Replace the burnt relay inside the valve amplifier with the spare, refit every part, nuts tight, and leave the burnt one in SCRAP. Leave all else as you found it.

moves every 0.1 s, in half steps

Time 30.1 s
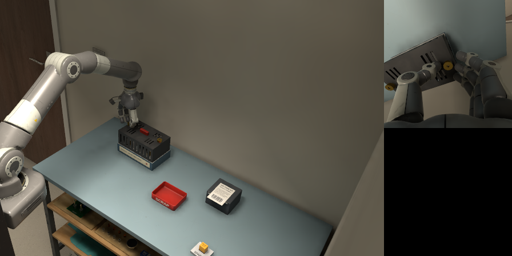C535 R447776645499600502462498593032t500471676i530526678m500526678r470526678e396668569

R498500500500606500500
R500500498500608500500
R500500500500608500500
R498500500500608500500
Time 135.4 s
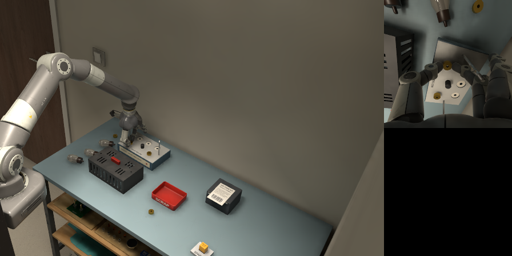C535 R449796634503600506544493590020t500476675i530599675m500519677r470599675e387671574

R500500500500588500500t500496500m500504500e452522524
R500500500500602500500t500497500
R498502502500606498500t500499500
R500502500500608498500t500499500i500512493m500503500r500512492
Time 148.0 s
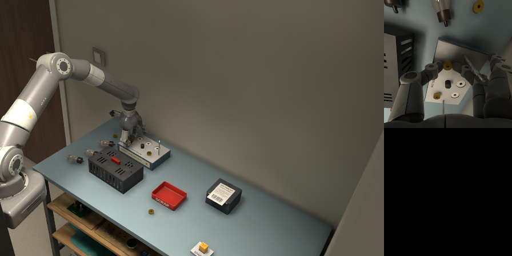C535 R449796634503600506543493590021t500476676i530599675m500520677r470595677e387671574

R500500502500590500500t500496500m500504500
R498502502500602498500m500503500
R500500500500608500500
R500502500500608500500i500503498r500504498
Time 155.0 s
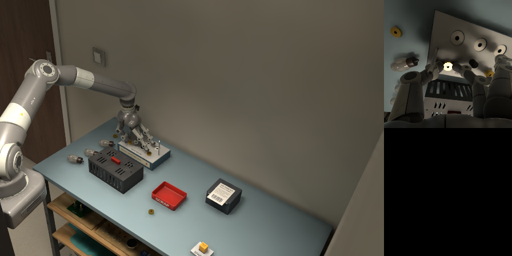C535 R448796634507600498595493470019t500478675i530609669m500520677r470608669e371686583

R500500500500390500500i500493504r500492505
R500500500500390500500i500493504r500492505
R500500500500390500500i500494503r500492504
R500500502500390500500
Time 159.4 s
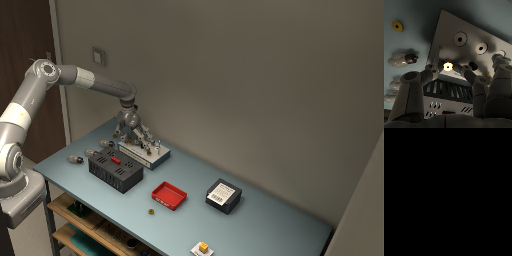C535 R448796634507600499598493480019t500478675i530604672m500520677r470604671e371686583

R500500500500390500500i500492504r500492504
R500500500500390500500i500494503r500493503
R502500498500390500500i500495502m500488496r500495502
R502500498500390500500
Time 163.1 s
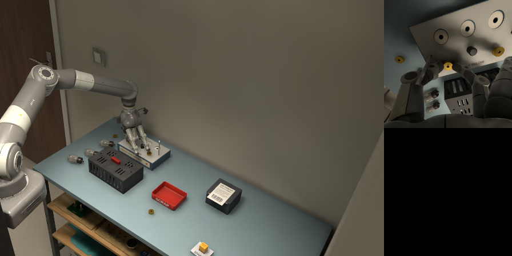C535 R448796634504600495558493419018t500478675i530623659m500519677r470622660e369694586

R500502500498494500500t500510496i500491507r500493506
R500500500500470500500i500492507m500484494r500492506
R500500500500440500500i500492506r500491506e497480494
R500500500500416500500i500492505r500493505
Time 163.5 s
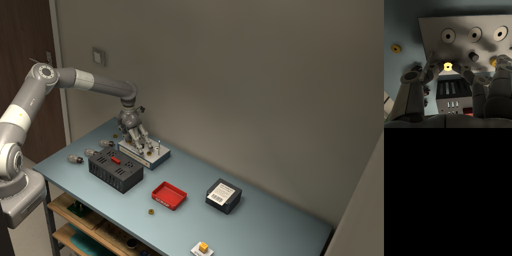C535 R448796634505600496581493441017t500479675i530612667m500519677r470611668e369692585

R500500500500400500500t500510497i500492505r500492505
R500500500500396500500i500494504r500492505
R500498500500394498500i500493504
R500500500500394498500i500495503r500495503e527458481
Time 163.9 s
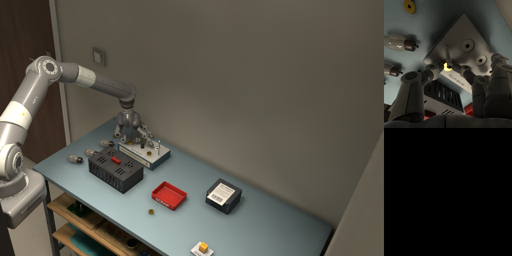C535 R448796634507600501598493518017t500479675i530603673m500519677r470603673e373682582

R500500500500396500500
R500500500500396500500i500498501r500497501
R502500500500396500500
R500498500500404500500e539478481
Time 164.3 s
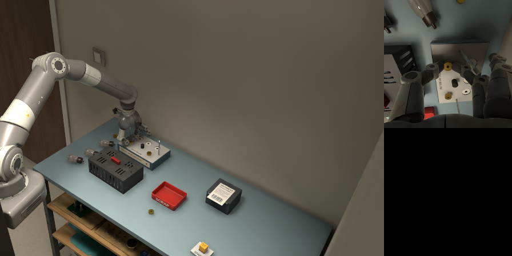C535 R449796634504600506556493582017t500479675i530600674m500519677r470599674e382674577

R500498502500416500500i500498500r500496501
R500496502500446500500
R500492500500476500500i500497501r500496502
R500488500i500496502
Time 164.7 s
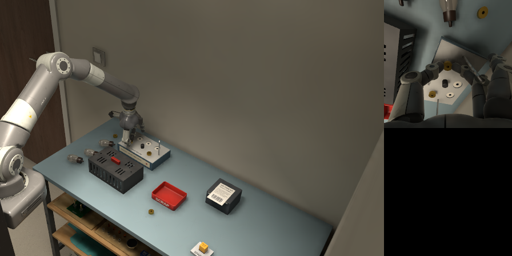C535 R448795634502600507524493597017t500478675i530597675m500518677r470595676e387671574

R500486500
R500490500500500502500
hold
hold
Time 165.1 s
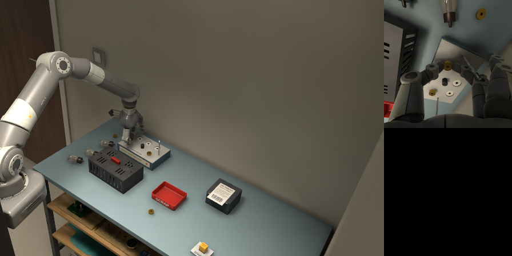C535 R448794634501600507524493597017t500478675i530594677m500518677r470594677e387670573

R500500500
hold
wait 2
R502498500
hold
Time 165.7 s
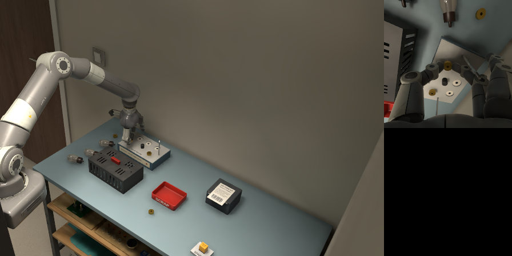C535 R449793634501600507525493597017t500478675i530594677m500518677r470594677e387670573

hold
hold
R500478500
R500454500
R498426500
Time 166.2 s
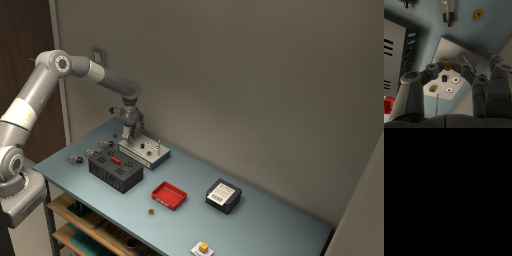C535 R449789634501600507525493597017t500478675i530594677m500518677r470594677e387667572

R498408500
R498394502
R495390505498504500500
R483402520498508500500e473476488
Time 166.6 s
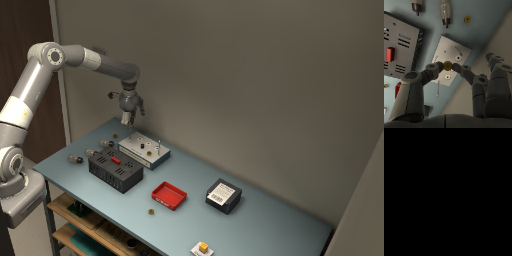C535 R448767635502600507526493596017t500478675i530594677m500518677r470594677e383657566

R469422538500514500500
R454470557498522500500
R445516567498526502500
R442560569500526502500
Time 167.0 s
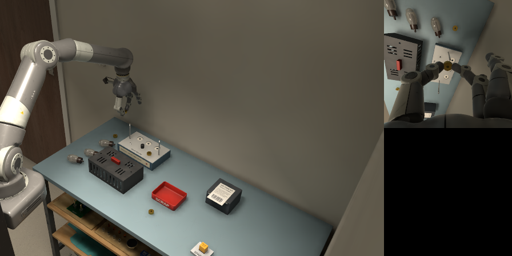C535 R439759646503600506540493592017t500478675i530594677m500518677r470594677e377660569

R445584563500524500500
R453598554500522498500
R459604549502518498500
R469606536502514500500e487572535
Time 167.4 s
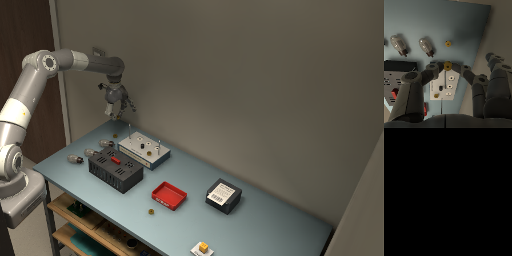C535 R428779658504600505554494584017t500478675i530594677m500518677r470594677e373675579

R477602525502510500500t500511496m500485495
R488582515502506500500
R495554507
R502526502
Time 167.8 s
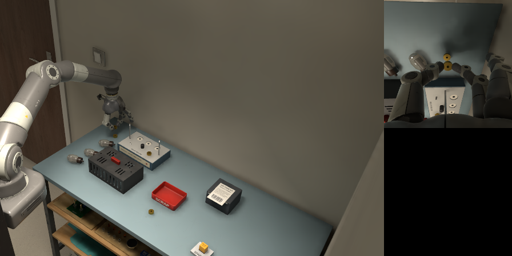C535 R425797662504600505559494581017t500479675i530594677m500519678r470594677e372687584

hold
hold
hold
hold
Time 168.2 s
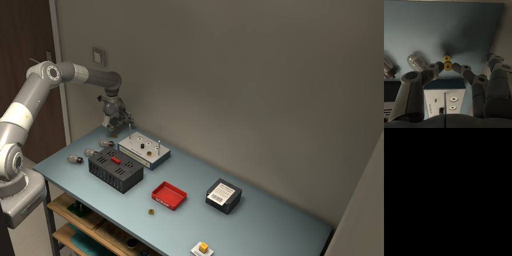C535 R425798662504600505559493581017t500479675i530594677m500519678r470594677e372688584

hold
R500514498
R500528498502500498500
R500536498
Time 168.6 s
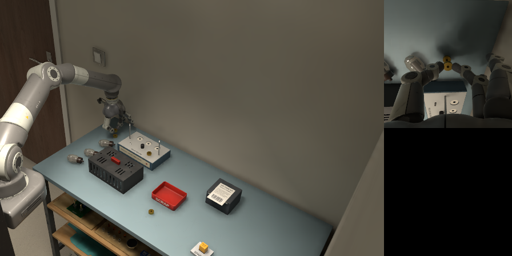C535 R425802662505600506559492581017t500479675i530594677m500519678r470594677e372689584

R498532500
R500524500
R500514500
R500506498
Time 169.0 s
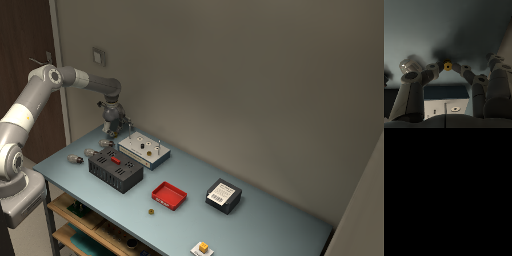C535 R425807662505600506559492581017t500479675i530594677m500519678r470594677e373692585

hold
R500500500
hold
Rt500508497m500488496
Rt500503499m500496499
Rt500499500m500501500
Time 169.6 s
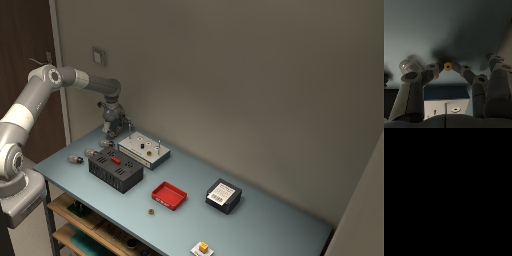C535 R425807662505600506559492581017t500479675i530594677m500519678r470594677e373692585

Rt500498500m500502500
Rt500496500m500503500
Rt500496500m500503500
Rt500496500i500515492m500504500r500515492
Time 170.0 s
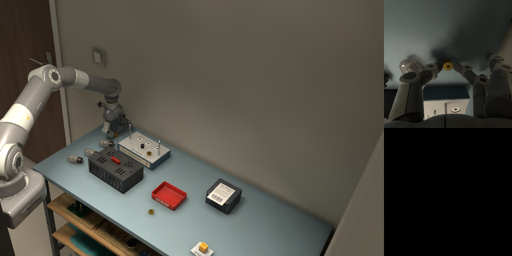C535 R425807662505600506559492581024t500475676i530594677m500523678r470594677e373692585

Rt500497500i500519489r500517491
Ri500519488r500517490
Ri500516489r500516489
R500496500t500499500i500511492r500513490
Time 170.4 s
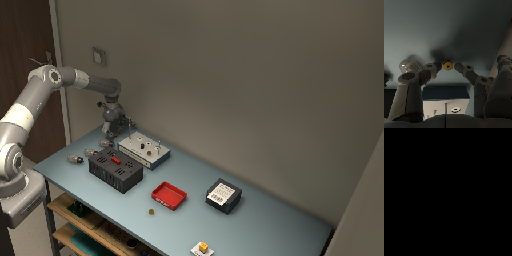C535 R425807662505600506559492581030t500473676i530616664m500526678r470615665e373692585

R500476500i500508494r500509492
R500450498
R504416497r500505496
R511394489498502502500i500501499r500505496
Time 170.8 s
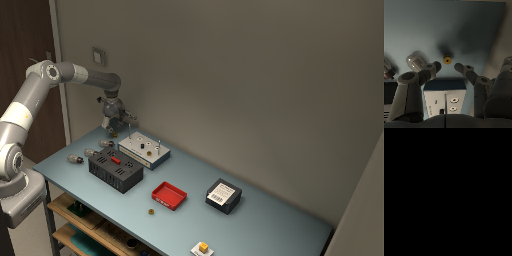C535 R425796662505600507559492580030t500472676i530624658m500526678r470620661e372685583

R530386474498508502500i500501499e497438475
R551396452498512500500
R569418434500514500500
R585444420500518502500
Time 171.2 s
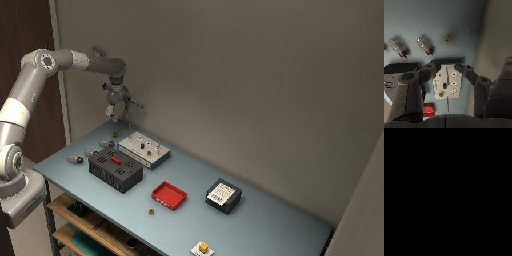C535 R435774653505600506565492576031t500472676i530625657m500526678r470625657e373670577

R594470412498520502500
R597490410498522502500
R595510410498522500500
R592524411498520500500e541502491
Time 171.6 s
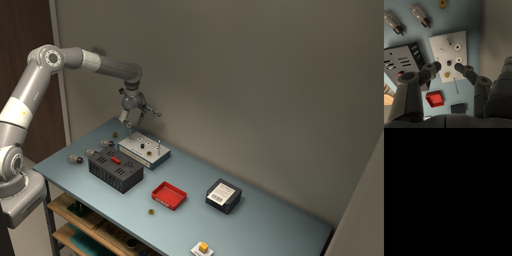C535 R456771633505600505576493564031t500472676i530625657m500526678r470625657e382664571

R588538417498518500500e545514496
R578548426500518500500e547520498
R555550449500512500500
R530542472500506498500
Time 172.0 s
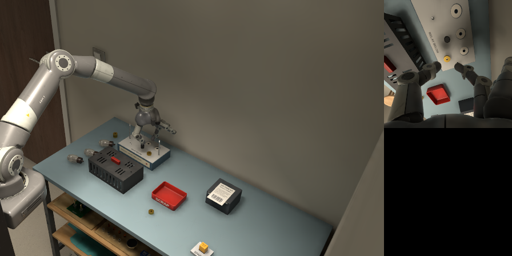C535 R473781617505600504584494554031t500472676i530625657m500526678r470625657e392668571

R509524491500502498500
hold
hold
hold
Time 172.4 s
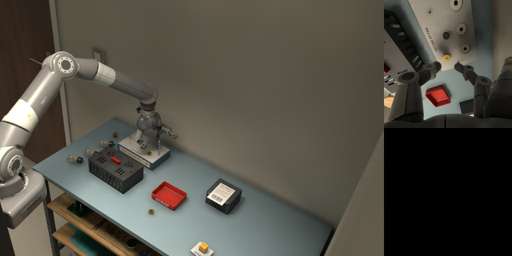C535 R474784616506600504584493554031t500472676i530625657m500526678r470625657e393669571

hold
hold
R500516500
R500534502
R498548502500502500500
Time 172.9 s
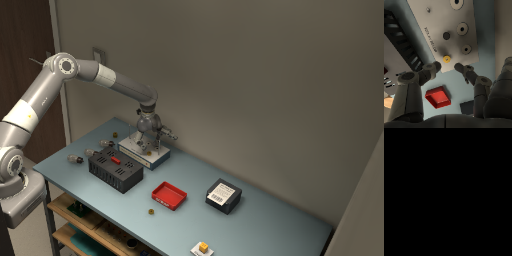C535 R474787616506600504584493554031t500472676i530625657m500526678r470625657e393671572

R498548502
R498540500500500500500
R500524500
R500512500
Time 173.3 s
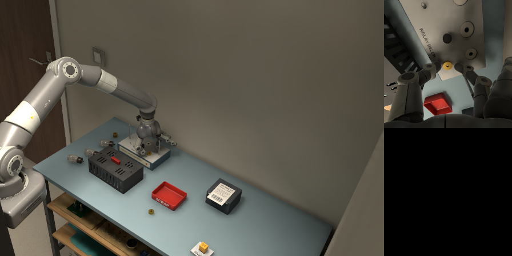C535 R474796616506600503584493553031t500472676i530625657m500526678r470625657e395676574

R500502500
hold
hold
Rt500504501m500495500
hold
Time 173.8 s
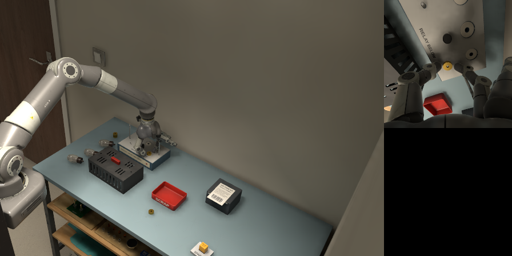C535 R473796616506600504584493553027t500473676i530625657m500524678r470625657e395676574

Rt500505500m500495500
Rt500502499m500498499
Rt500506498i500497502m500492497r500498501
Rt500509497i500493506m500486495r500494505
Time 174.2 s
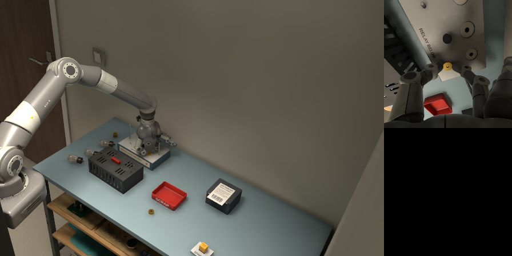C535 R474796616506600504584493553018t500477675i530623659m500519677r470623658e395676574

R500500500500482500500t500511496i500493506m500483494r500493506
R500500500500452500500i500492506r500492506
R500500500500422500500t500510497i500492506r500492506
R500500500500402500500i500492506r500492506
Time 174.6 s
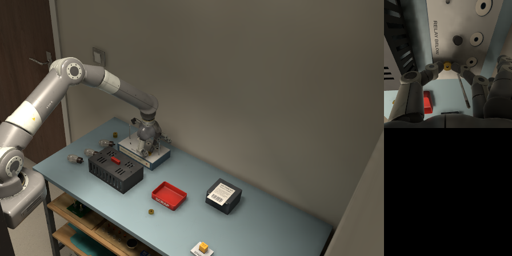C535 R473796616504600506554493584016t500478675i530613666m500517677r470614666e399673570

R500500500500394500500i500492505r500492505e542486469
R500500500500390500500i500492505r500492505
R502500500500390500500i500492505r500492505
R502502500500390502500i500492505r500492505
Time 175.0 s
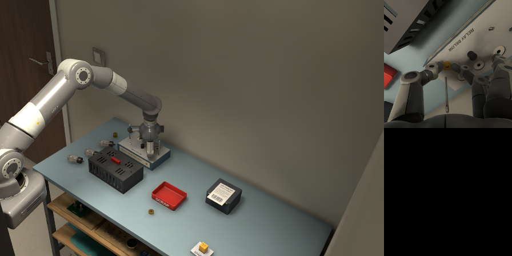C535 R473796616499600506473493596016t500478675i530604672m500517677r470604672e409671563

R502502500500390502500i500494503m500487495r500492504e539506477
R502502502500390500500
R502502502500398500500t500509497m500488496
R500502502500414500500i500497501m500489496r500497501
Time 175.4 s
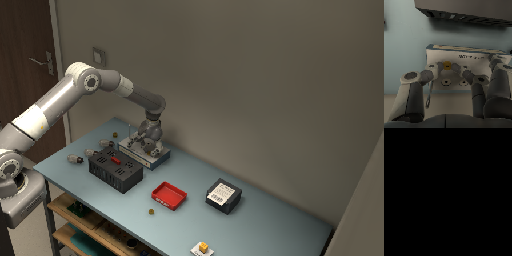C535 R473796616494600503412493548016t500478675i530598675m500517677r470597675e417672558

R500502502502440500500
R500502502500474500500i500497501m500489496
Rt500508497m500490496
R499502504
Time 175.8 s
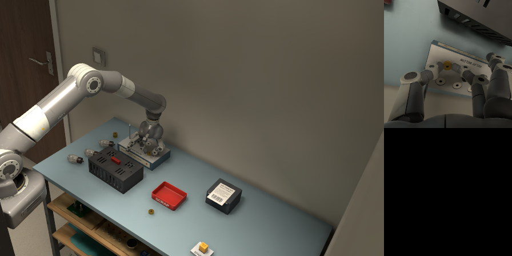C535 R473796616494600502405494530016t500478675i530595676m500517677r470595676e419672557

Rm500490497
Rt500504499m500495499
R500500502500506500500t500499500m500499500
R497500504500526500500t500498500m500501500
R497500504502554500500t500497500m500502500
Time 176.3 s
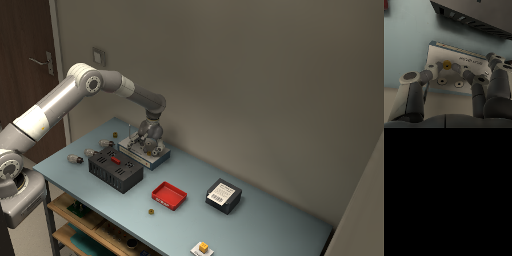C535 R473796616494600503410493543019t500475676i530595676m500518677r470595676e418672557

R500500500500578500500t500497500m500504500e476494515
R500502498500596500500t500497500m500504500
R500502500500606500500
R500500498500608500500
